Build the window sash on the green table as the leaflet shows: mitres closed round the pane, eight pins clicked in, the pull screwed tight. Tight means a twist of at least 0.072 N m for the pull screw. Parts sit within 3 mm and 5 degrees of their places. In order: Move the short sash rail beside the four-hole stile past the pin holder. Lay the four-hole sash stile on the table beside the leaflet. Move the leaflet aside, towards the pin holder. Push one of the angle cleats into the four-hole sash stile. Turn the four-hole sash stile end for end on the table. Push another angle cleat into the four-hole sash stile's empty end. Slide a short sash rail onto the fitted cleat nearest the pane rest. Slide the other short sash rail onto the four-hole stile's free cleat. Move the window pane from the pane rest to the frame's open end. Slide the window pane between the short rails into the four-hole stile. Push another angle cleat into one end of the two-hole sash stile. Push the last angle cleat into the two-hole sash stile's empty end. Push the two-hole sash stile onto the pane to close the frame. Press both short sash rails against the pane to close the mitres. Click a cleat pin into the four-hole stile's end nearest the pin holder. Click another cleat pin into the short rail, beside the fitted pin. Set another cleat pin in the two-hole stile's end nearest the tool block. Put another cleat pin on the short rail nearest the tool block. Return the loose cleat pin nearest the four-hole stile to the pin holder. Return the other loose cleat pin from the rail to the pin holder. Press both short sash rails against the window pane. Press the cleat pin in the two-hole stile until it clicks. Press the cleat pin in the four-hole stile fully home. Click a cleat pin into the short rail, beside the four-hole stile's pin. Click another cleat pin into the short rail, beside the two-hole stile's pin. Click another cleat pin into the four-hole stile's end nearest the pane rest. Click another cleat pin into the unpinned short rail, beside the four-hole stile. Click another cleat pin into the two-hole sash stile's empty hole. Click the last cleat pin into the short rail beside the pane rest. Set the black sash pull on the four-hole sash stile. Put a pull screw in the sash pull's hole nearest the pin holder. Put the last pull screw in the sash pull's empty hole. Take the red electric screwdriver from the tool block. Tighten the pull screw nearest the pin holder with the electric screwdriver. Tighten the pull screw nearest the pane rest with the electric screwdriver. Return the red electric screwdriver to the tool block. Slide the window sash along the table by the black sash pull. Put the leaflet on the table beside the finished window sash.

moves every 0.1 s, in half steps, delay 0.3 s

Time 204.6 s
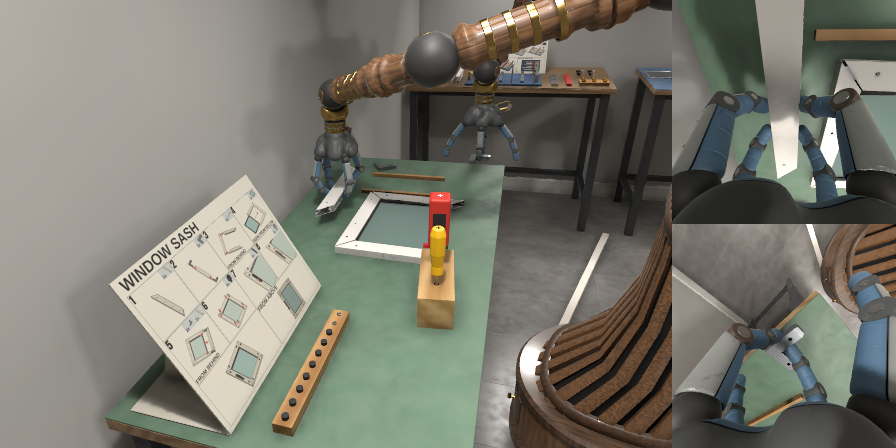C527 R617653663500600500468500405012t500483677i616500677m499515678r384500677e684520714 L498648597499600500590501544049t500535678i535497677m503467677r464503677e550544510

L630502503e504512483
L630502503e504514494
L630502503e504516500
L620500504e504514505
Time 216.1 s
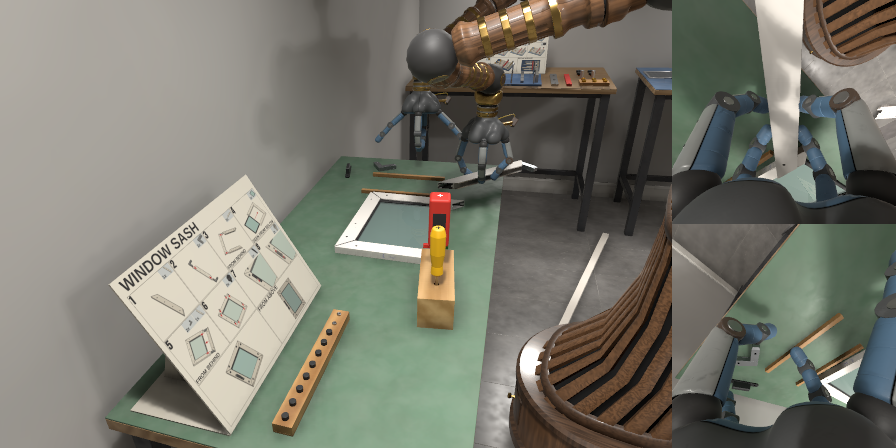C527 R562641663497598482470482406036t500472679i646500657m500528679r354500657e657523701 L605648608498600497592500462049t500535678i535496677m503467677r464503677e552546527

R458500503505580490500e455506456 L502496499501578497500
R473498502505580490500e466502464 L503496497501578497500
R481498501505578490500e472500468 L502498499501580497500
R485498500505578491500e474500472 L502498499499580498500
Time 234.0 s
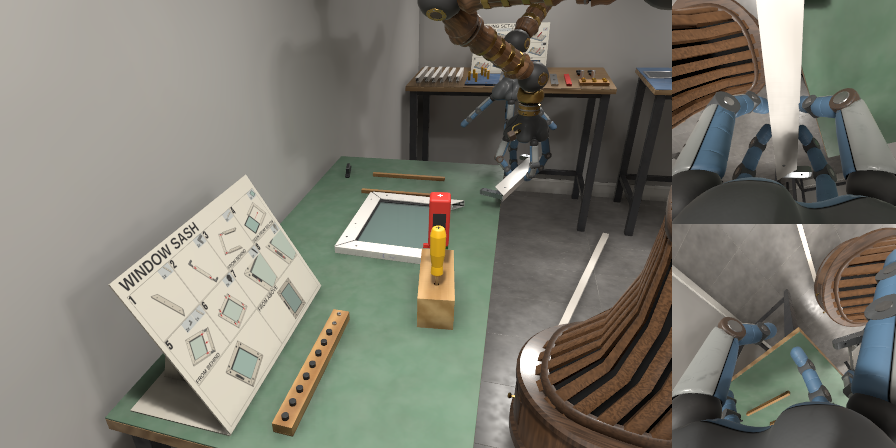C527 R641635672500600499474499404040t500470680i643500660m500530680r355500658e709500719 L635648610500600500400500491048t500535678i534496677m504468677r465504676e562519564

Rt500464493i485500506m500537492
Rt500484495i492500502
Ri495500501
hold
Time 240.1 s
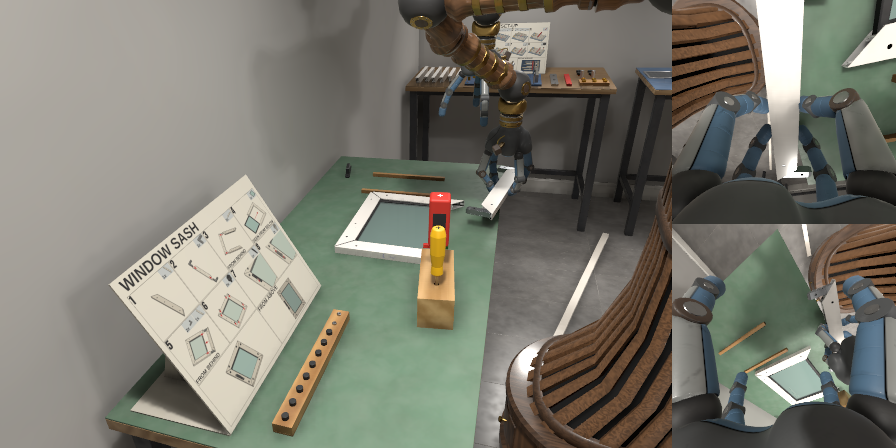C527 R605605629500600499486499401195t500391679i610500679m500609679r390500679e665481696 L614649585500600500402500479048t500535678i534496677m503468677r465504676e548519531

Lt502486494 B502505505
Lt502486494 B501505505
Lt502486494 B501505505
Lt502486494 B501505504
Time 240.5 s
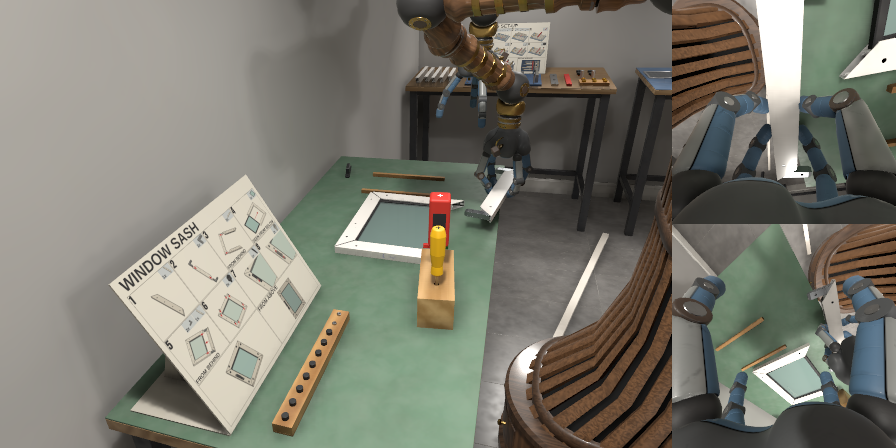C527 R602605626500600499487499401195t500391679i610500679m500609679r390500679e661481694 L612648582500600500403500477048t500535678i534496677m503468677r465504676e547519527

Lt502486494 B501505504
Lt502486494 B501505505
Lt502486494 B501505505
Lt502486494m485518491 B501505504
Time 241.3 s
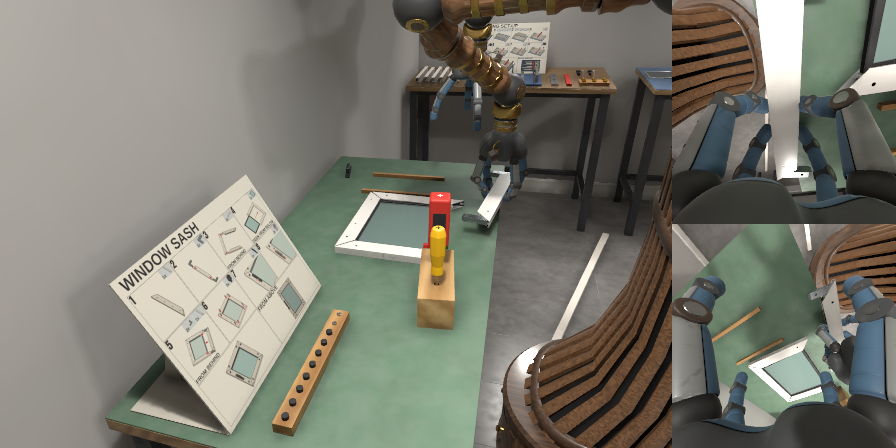C527 R597605620500600499490499400195t500391679i610500679m500609679r390500679e654481689 L608649576500600500403500474048t500535678i534496677m503468677r465504676e544519519

Lt502486494 B501504504
Lt502486494 B501504503
Lt502486494 B501503503
Lt502486494 B501503503
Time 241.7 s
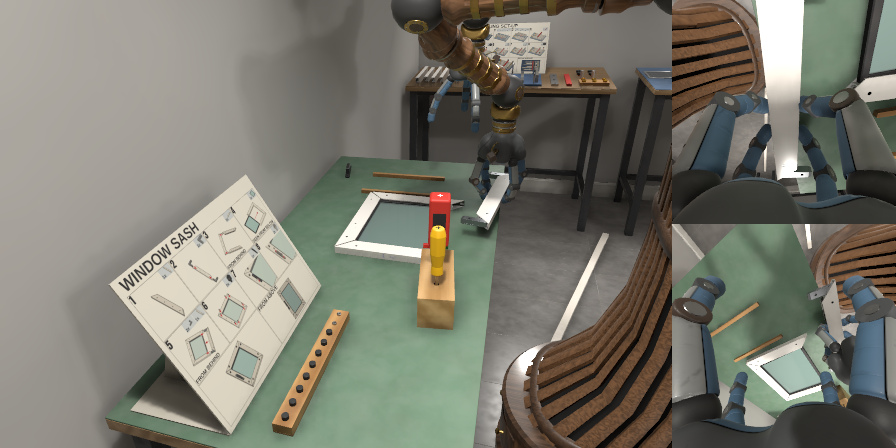C527 R594605617500600499492499400195t500391679i610500679m500609679r390500679e651481687 L606648573500600500404500473048t500535678i534496677m503468677r465504676e543519516

Lt502486494 B501503503
Lt502486494 B500503502
Lt502486494 B500502502
Lt502486494 B500502502
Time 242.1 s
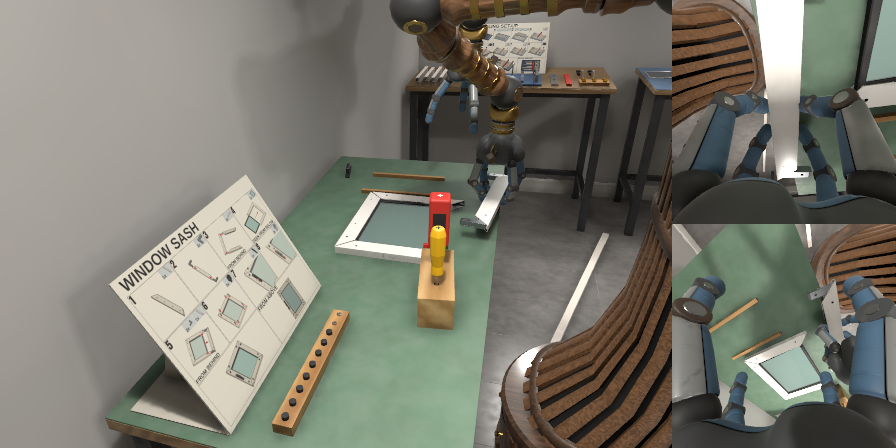C527 R593605615500600499493499400195t500391679i610500679m500609679r390500679e648481686 L605648571500600500404500472048t500535678i534496677m503468677r465504676e542519513

Lt502486494
Lt502486494 B501501501
Lt502486494
Lt502486494
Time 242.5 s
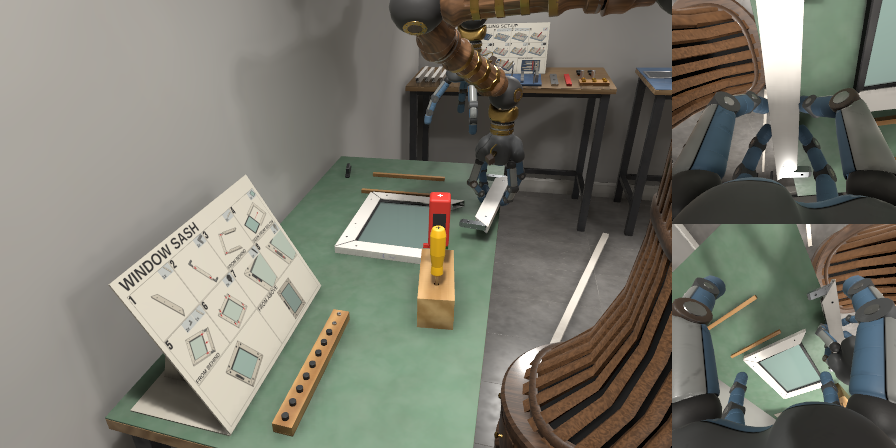C527 R591605613500600499493499400195t500391679i610500679m500609679r390500679e646481684 L604648570500600500404500472048t500535678i534496677m503468677r465504676e542519511

Lt502486494 B500503502
Lt502486494 B502513512
Lt502486494 B506527525
Lt502486494r516485493 B508537533
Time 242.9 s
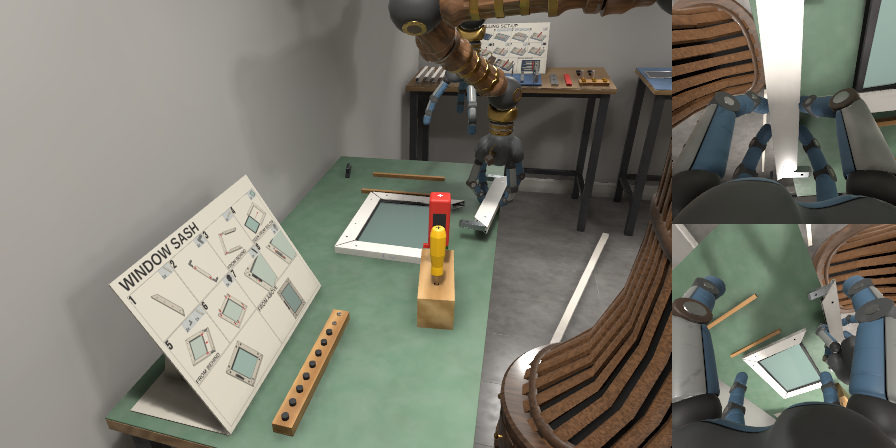C527 R591605613500600499493499400195t500391679i610500679m500609679r390500679e646481684 L603649570500600500404500471048t500535678i534496677m503468677r465504676e542519511

Lt502486494 B508537533
Lt502486494 B506528525
Lt502486493 B502512512
Lt502486493
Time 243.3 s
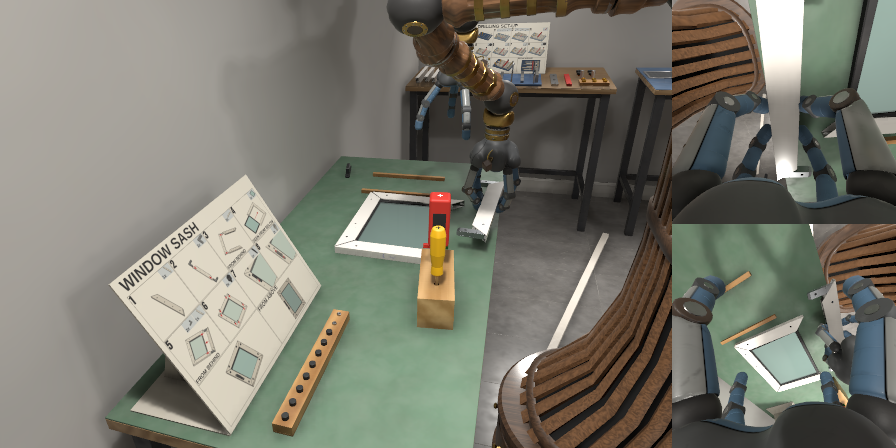C527 R580605598499600499500499400195t500391679i610500679m500609679r390500679e629481672 L596648556499600500406499465048t500535678i534496677m503468677r465504676e537519492

Lt502486493
Lt502486494
Lt502486494
Lt502486494
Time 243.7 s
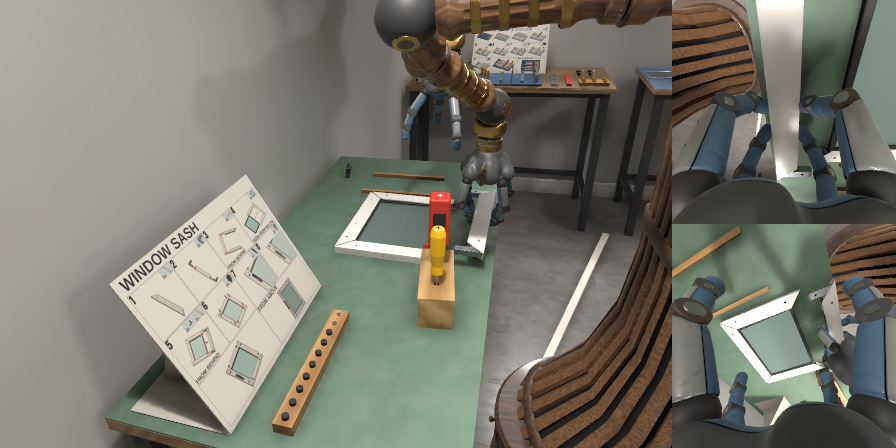C527 R572605584500600500505500400195t500391679i610500679m500609679r390500679e619481663 L589648543500600501408500461048t500535678i534496677m503468677r465504676e535519479

Lt502486494
Lt502486494
Lt502486493
R506498504500500500500 Lt502486493
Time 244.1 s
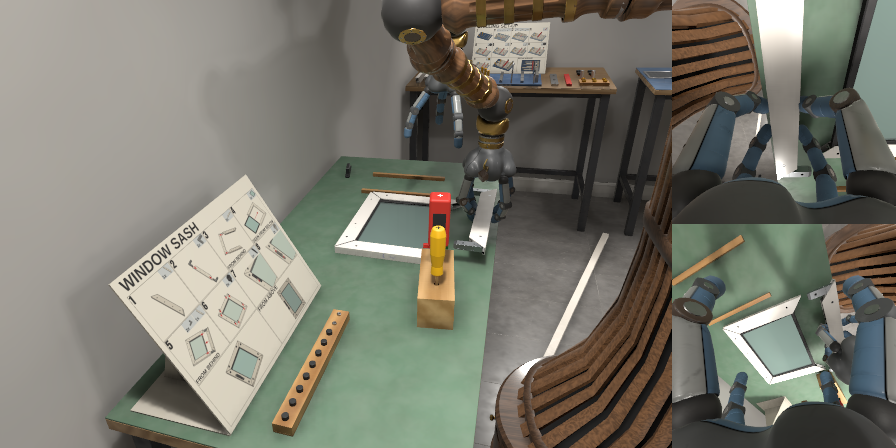C527 R573605587500600499504499400195t500391679i610500679m500609679r390500679e619481663 L590649545500600500408500461048t500535678i534496677m503468677r465504676e535519480

L502498500t502486494
Lt502486494
Lt502486494
Lt502486494
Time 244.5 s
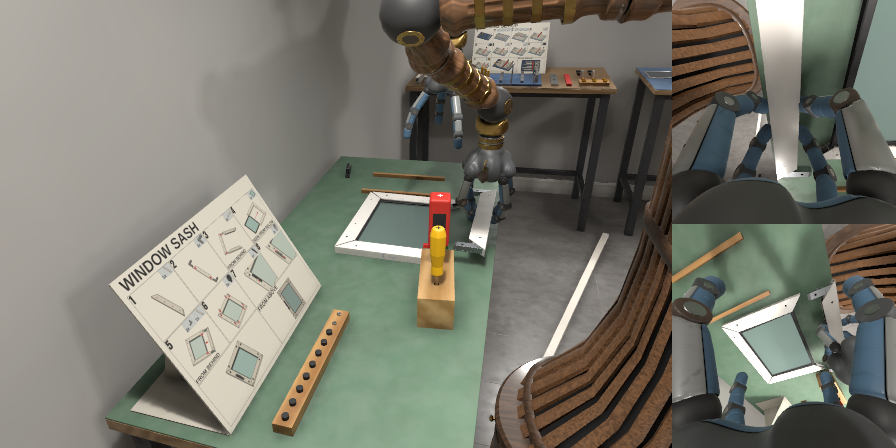C527 R573605587500600499505499400195t500391679i610500679m500609679r390500679e619481663 L590648545500600500408500461048t500535677i534496677m503468677r465504676e535519480

Lt502486494
Lt502486494
Lt502486494
Lt502486494
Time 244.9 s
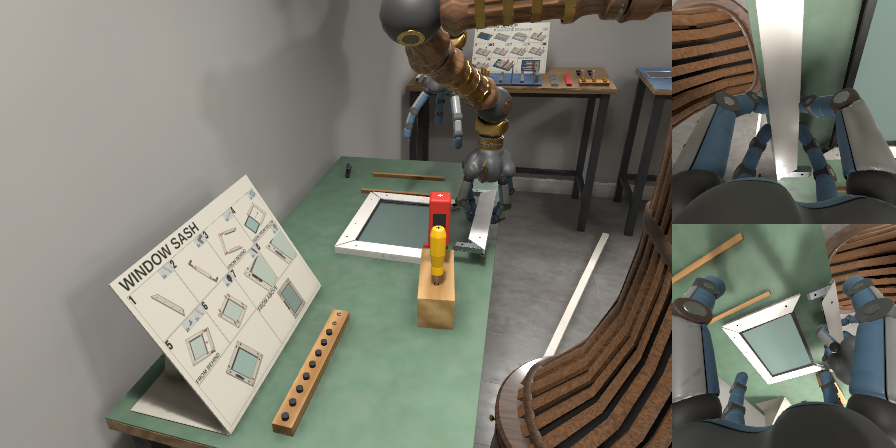C527 R573605586500600500505500400195t500391679i610500679m500609679r390500679e619481663 L590649545500600500408500461048t500535678i534496677m503468677r465504676e535519479

Lt502486494
R502502496500502500500t500504500i497500500m500497500r504500500 L500502496t502486494
R508512496500512500500t500509500i491500500m500491500r510500500 L496518494500502500500t502486494
R514526495500524500500t500512500i488500500m500489500r512500500 L494534496t502486494
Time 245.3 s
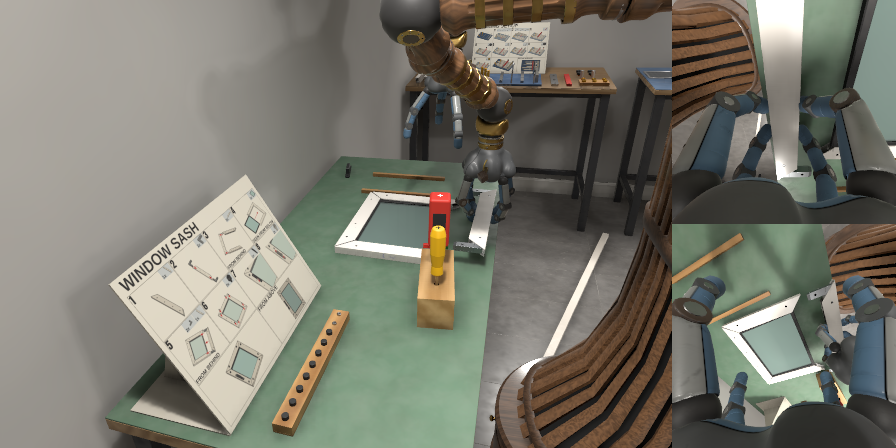C527 R573605587500600499505499400195t500391679i610500679m500609679r390500679e619481663 L590649545500600500408500461048t500535678i534496677m503468677r465504676e535519480

R522540493500538500500t500510500i489500500m500489500r512500500 L496538496t502486494
R528552492502548500500t500507500i489500500m500490500r512500500 L500532496t502486494m486518491
R534564492502556500500t500505500i489500500m500490500r512500500e493568512 L500516498t502486494
R536572492500558500500t500505500i489500500m500490500r512500500e499576514 Lt502486494
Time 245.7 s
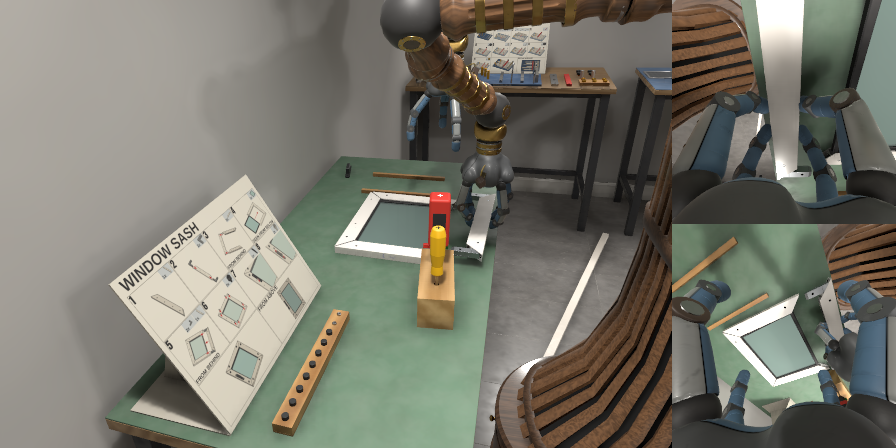C527 R574608586500600499495499400181t500400679i601500679m500601679r399500679e619484664 L589653544500600500408500462048t500535678i534496677m503468677r465504676e535522479

R538572492500544500500t500506500i489500500m500490500r512500500 Lt502486494
R536564492502528502500t500507500i489500500m500490500r512500500 Lt502486494
R528550492502514502500t500508500i489500500m500489500r512500500 Lt502486494
R518536493500504500500t500509500i489500500m500489500r512500500 Lt502486494
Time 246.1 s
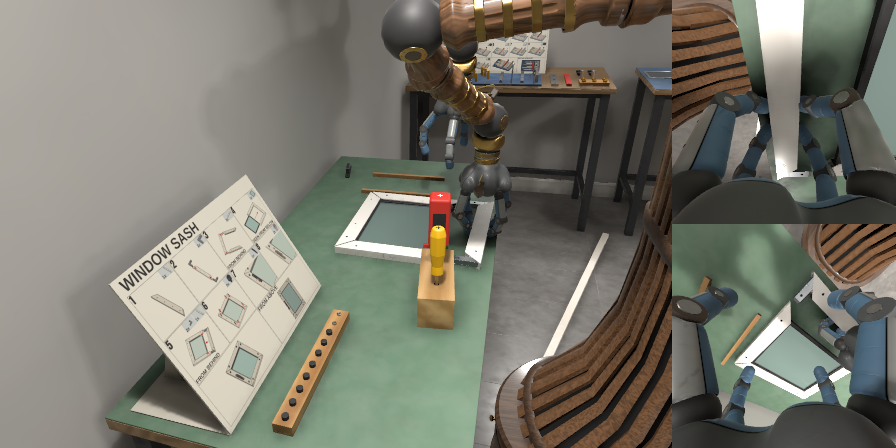C527 R581622585500600499455500411160t500408679i587500679m500588679r414500679e618499667 L589658544500600500408500462048t500535678i534496677m503468677r465504676e536526480

R510516495t500509500i488500500m500489500r512500500 Lt502486494
R504502498t500509500i488500500m500489500r512500500 Lt502486494
Rt500509500i488500500m500488500r512500500 Lt502486494
Rt500509500i488500500m500488500r512500500 L502498498t502486494
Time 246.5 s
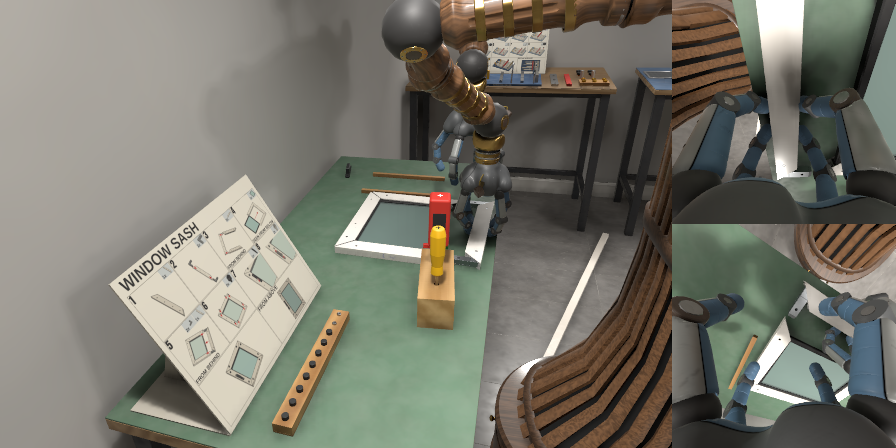C527 R586635584500600500443500418138t500418679i574500679m500575679r429500679e618512668 L589658544500600500408500462048t500535678i534496677m503468677r465504676e536526479

Rt500511500i489500500m500488500r505500500 Lt502486494
Rt500512500i494500500m500494500r505500500 Lt502486494
Rt500512500i496500500m500494500r503500500 Lt502486494
Rt500504500m500498500r502500500 Lt502486494
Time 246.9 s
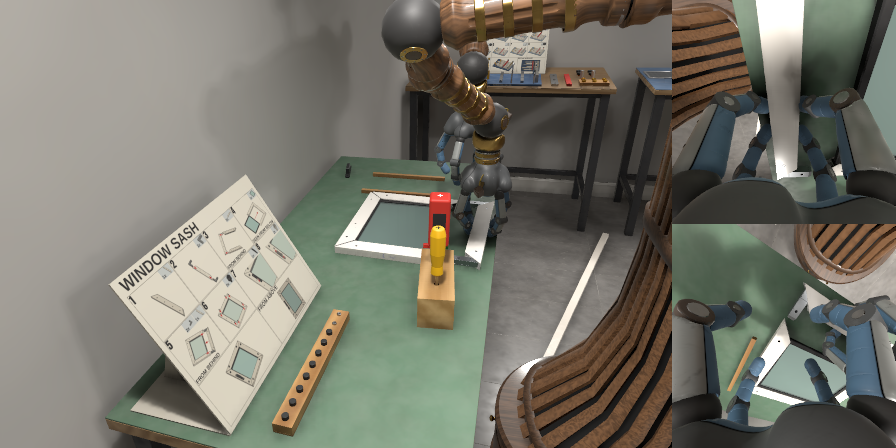C527 R587635584500600500444500417112t500430679i560500679m500562679r443500679e619512668 L589658544500600500408500462048t500535678i534496677m503468677r465504676e536526479

R502498496t500503499i491500498m500490498r508500498 L500496496t502486494
Rt500503500i499500500m500498500r501500500 Lt502486494
R500500496t500503499i497500499m500496499r503500499 L502498496t502486494
Rt500509498i491500497m500490497r509500497 Lt502486494
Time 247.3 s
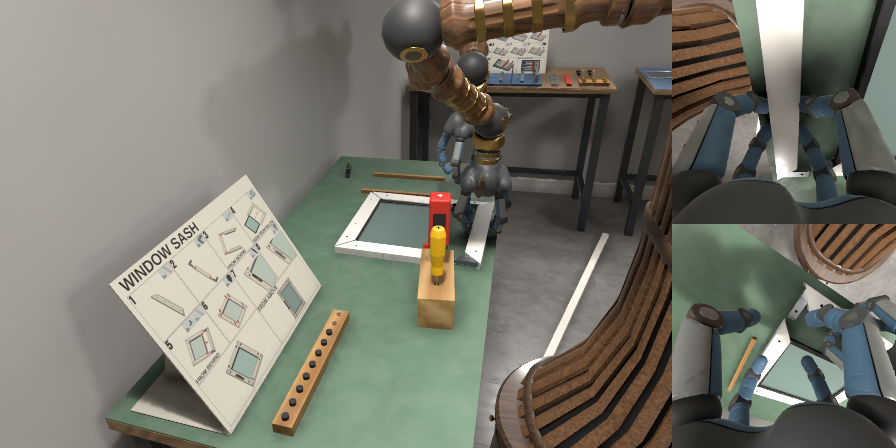C527 R587635584500600500444500417091t500443679i553500679m500554679r448500679e619512668 L589658544500600500408500462048t500535678i534496677m503468677r465504676e536526480

Rt500503500i502500500m500502500r498500500 Lt502486494
Ri505500501 Lt502486494
Ri507500502r493500502 L496498496t502486494
L488498495500498500500t502486494
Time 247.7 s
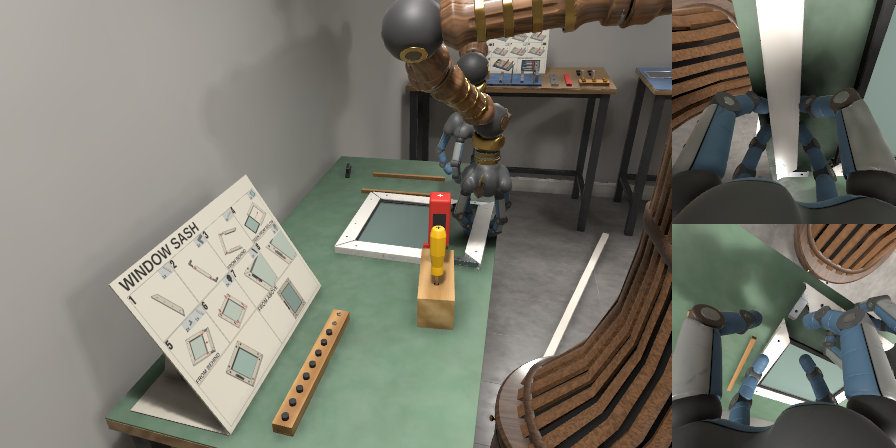C527 R586635584500600500444500417080t500447678i547500678m500547678r453500677e618513668 L589658544500600500408500462048t500535678i534496677m503468677r465504676e536526479

L488498495t502486494
Lt502486494
Lt502486494
Lt502486494r516485492
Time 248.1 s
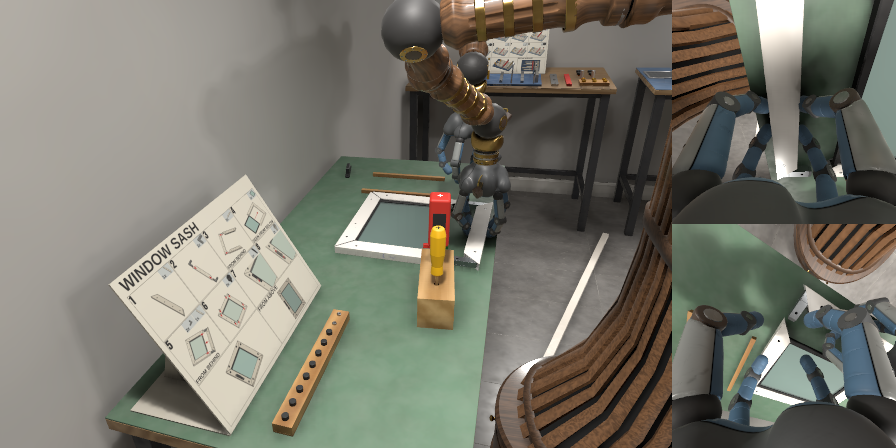C527 R586635584500600500444500417083t500448679i551500679m500551679r449500678e618513668 L587658544500600500408500461048t500535678i534496677m503468677r465504676e535526478

Lt502487494i484512493m489518491r516488493
L502500498502498500500t501494497i492504497m496508496r508496497
Lt500501500i500501500m499500500r500500501e500498500
R502498496 L502498496500500500500i501500500m500499500r499500500
Lt500502500i502501500m500499500r498499500
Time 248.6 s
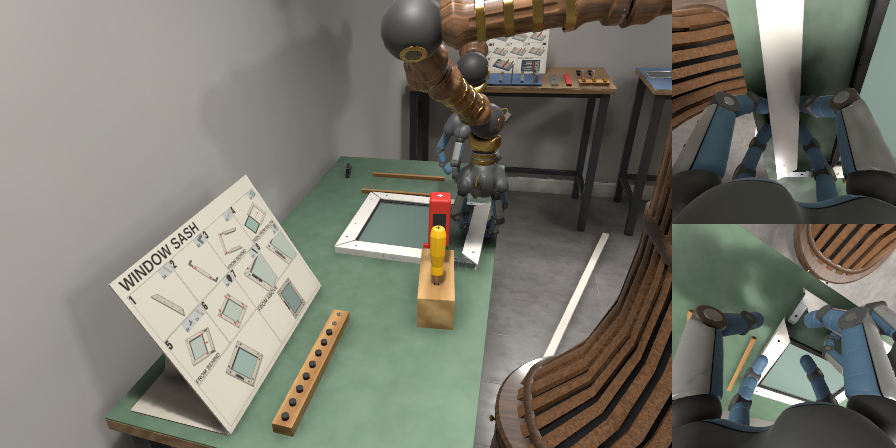C527 R586635584500600500444500417083t500448679i551500679m500551679r449500679e618513668 L586658544500600500408500461048t500535678i534496677m504468677r465504676e535525478

Lt500502500i502501500m499498500r498499499
R502498498 Lt500503500i503502500m499497500r497499500
Lt500510501i512504501m497487501r488497501
Lt500516501i517505501m497484502r483496502
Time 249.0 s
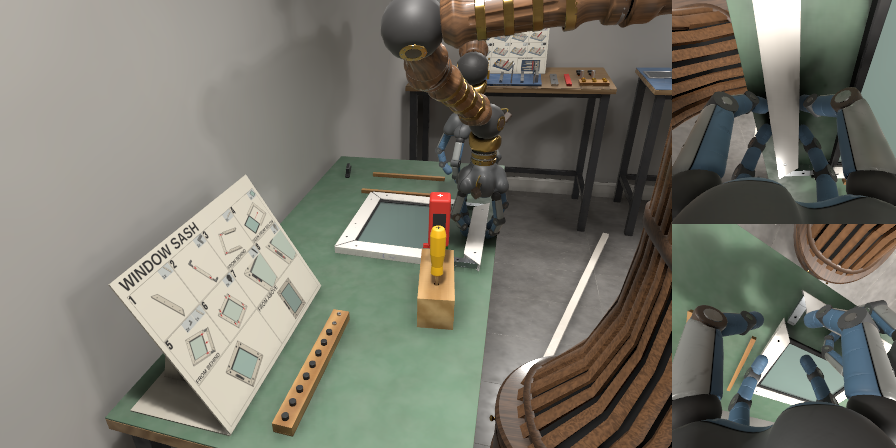C527 R586635584500600500444500417083t500448679i551500679m500551679r449500679e618513668 L587658543500600500408500460052t500538678i536495677m504466677r463505677e535525478

Lt500516501
Lt500512500i510502501m498493501r495498501
Lt500502500i505501500m499496500
Lt500496500i503501500m499496500r502499500
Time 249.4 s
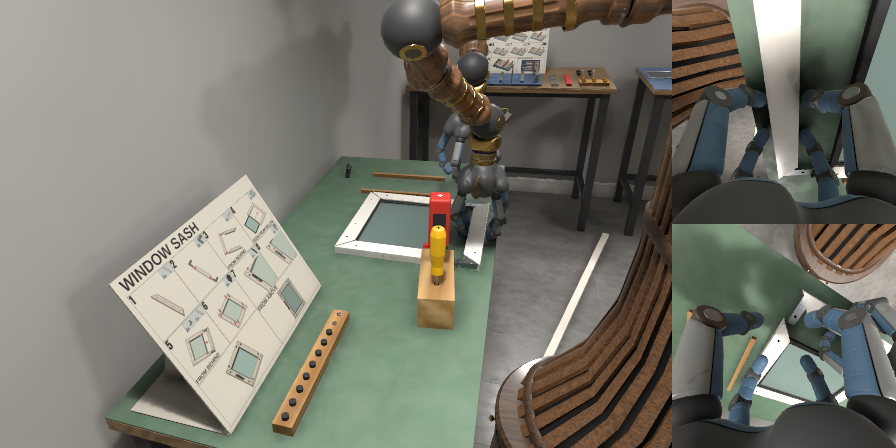C527 R586635584500600500444500417083t500448679i551500679m500551679r449500679e618513668 L586658543500600500408500460078t500550679i549499678m501453678r450501678e535525478

hold
Lt500496500m500499500r502499500
Li499500501
Lm500501500
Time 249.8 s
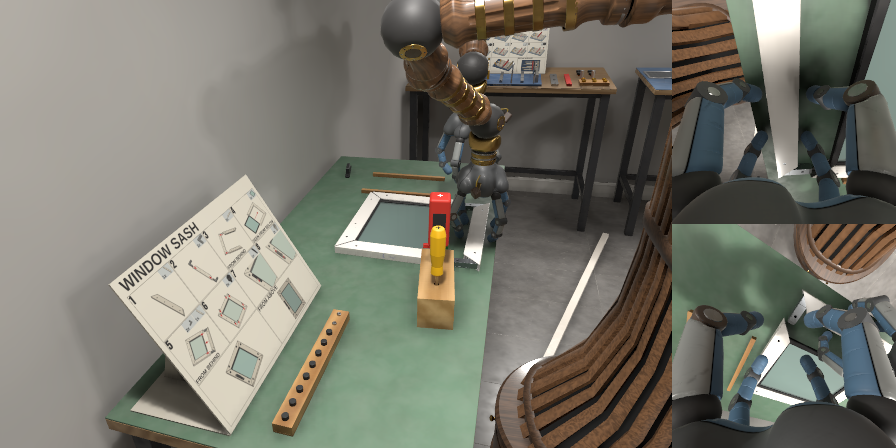C527 R586635584500600500444500417083t500448679i551500679m500551679r449500679e618513668 L586658543500600500408500460087t500554679i555501678m500448678r447500679e535525478

Li498500501
Li498500500r501500500
L500500494502500504500i498500500
L495496486504498508500i498499500
L493494480505496514500i498500500
L495492480507496516500r499500500
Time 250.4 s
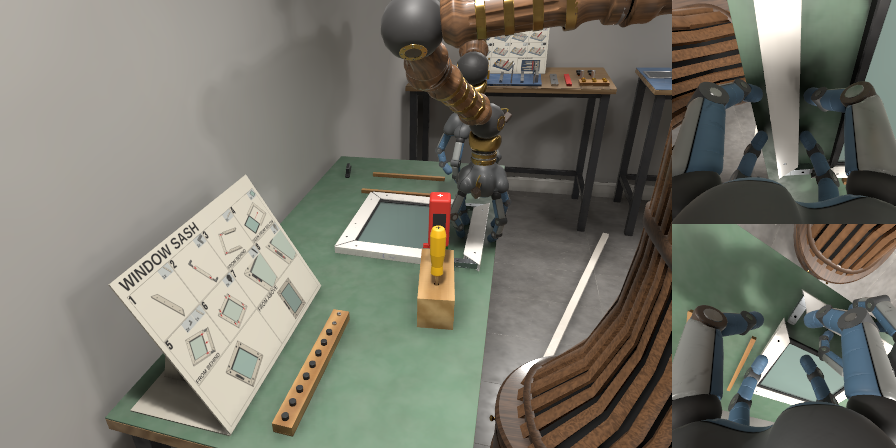C527 R586635584500600500444500417083t500448679i551500679m500551679r449500679e618513668 L586658543500600500408500460084t500551679i554501679m500448678r449500679e535525478

L501490486510496525500
L507488490512498539500
L512486495515500543500e517532549
L508488498514500539500e519530551
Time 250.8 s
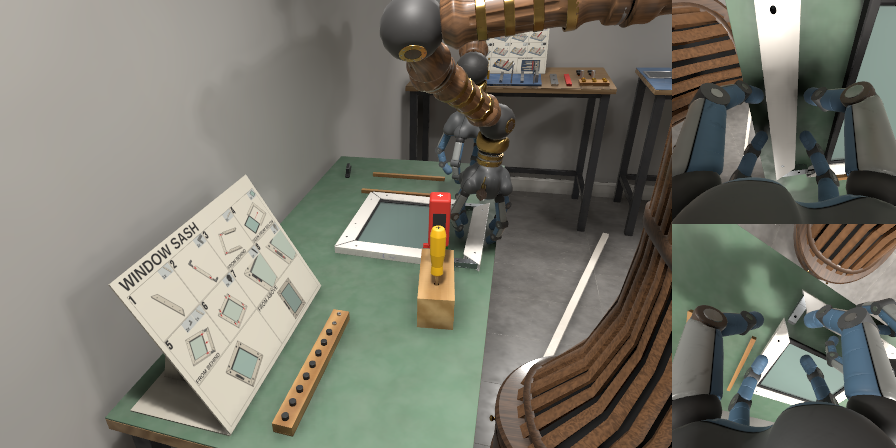C527 R586635584500600500444500417083t500448679i551500679m500551679r449500679e618513668 L584656540489599504410492458084t500551679i552500679m500448678r449500679e535525476

L502492500510500527500
L496496500505500514500
L490500501
L490500501
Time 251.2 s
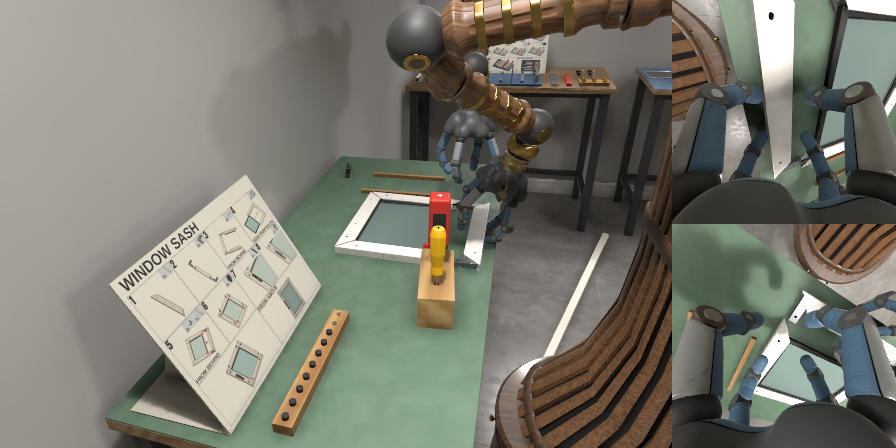C527 R586635584500600500444500417083t500448679i551500679m500551679r449500679e618513668 L585654539462592514415472455084t500551679i552500679m500448678r448500679e538531484

L490498503
L490498503
L492500502
L492500502
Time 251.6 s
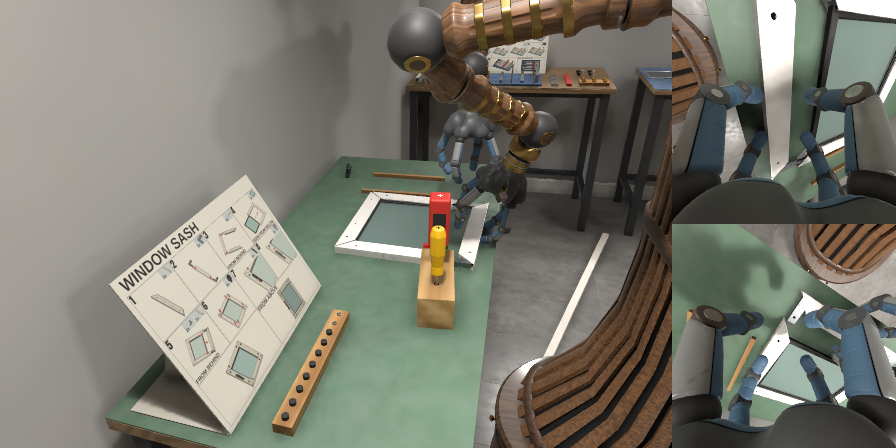C527 R586635584500600500444500417083t500448679i551500679m500551679r449500679e618513668 L583653540459590515416469455084t500551679i552500679m500448678r448500679e539532486

L490498501
L490498501
L490500501
L488500503
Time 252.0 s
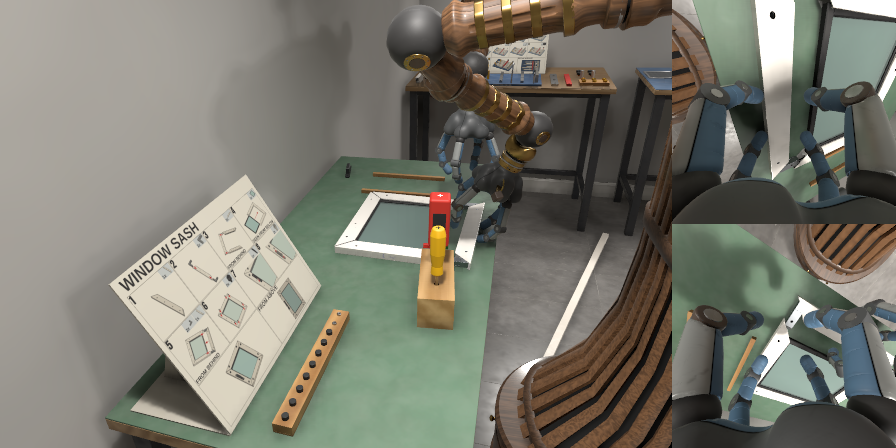C527 R586635584500600500444500417083t500448679i551500679m500551679r449500679e618513668 L580653541459590515416469455084t500551679i552500679m500448678r448500679e538531485

L486498503
L484498505
L488498503
L496498500
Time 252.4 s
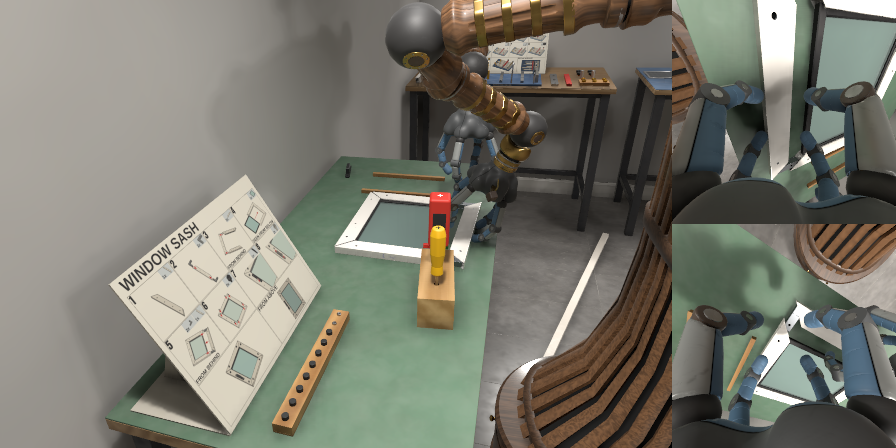C527 R586635584500600500444500417083t500448679i551500679m500551679r449500679e618513668 L578653542459590515416469455084t500551679i552500679m500448678r448500679e538530484

hold
hold
R480500507500504498500 Lm499500501
R457502517500508498500
R431506524500512496500e481494491
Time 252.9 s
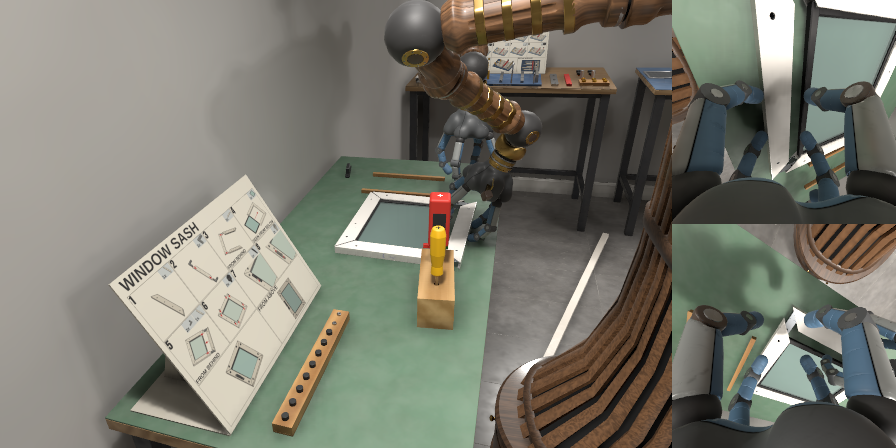C527 R586635584500600500444500417083t500448679i551500679m500551679r449500679e618513668 L575653543459590515416469455084t500551679i552500679m500448678r448500679e537529483

R412508530498516494500e473498486 Lm500501500
R396510529498520492500e465506480
R389510523499520492500 Lm500501499e498494502
R386510509499520492500
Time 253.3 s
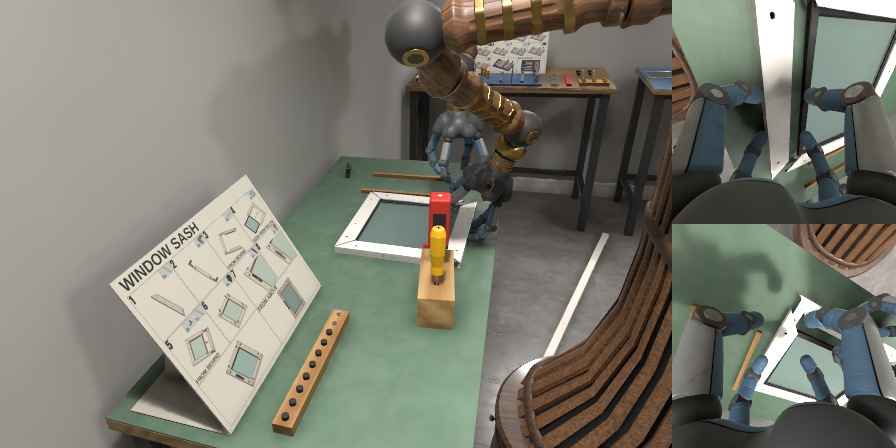C527 R577636587502600499439501421083t500448679i551500679m500551679r449500679e616512667 L576653543459590515416469455084t500551679i552500679m500448679r448500679e537528483

R385512493499520492500
R388514475500520494500e426540441
R393512461502520494500e421540429
R400510444502520494500e421544419
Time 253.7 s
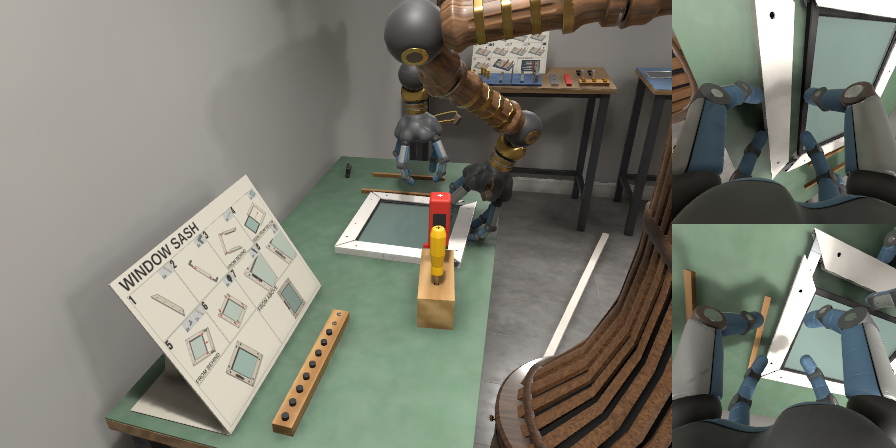C527 R553639593509600497428505431083t500448679i551500679m500551679r449500679e607515661 L575653543459590515416469455084t500551679i552500679m500448679r448500679e537528484

R408512432502520494500e422538411
R417512421502520494500e426538404
R427512418502518494500e434538402
R448524433502514496500
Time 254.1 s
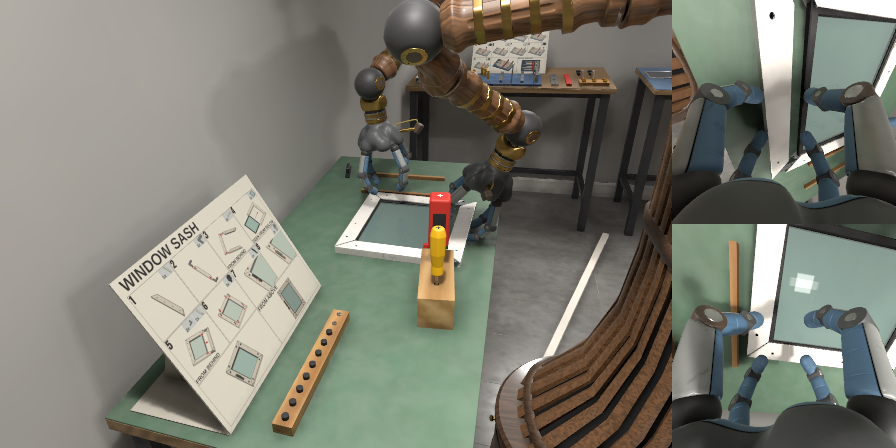C527 R529642585516599495418510443083t500448679i551500679m500551679r449500679e591524646 L575653543459590515416469455084t500551679i552500679m500448679r448500679e537528484

R469538454502508498500
R489542479
R502540494
R510528497
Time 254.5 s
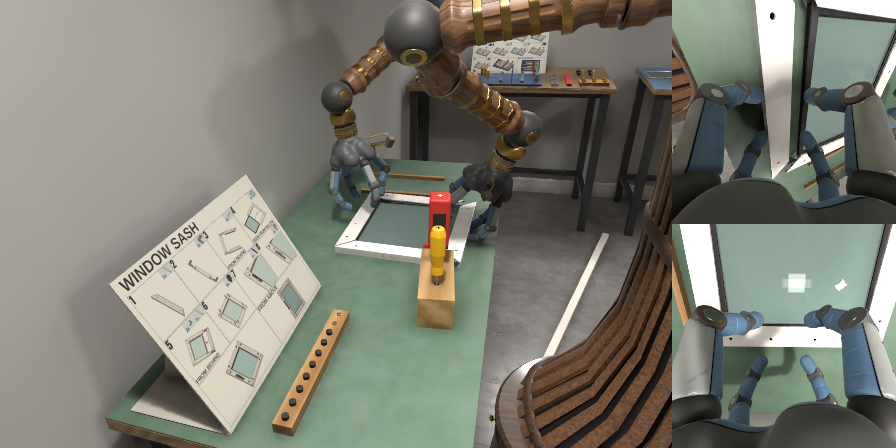C527 R513646568521597493412516455083t500448679i551500679m500551679r449500679e577532626 L575653543459590515416469455083t500551679i552500679m500448679r448500679e537528484

R514512495
Re500498498
hold
R504498498500502500500
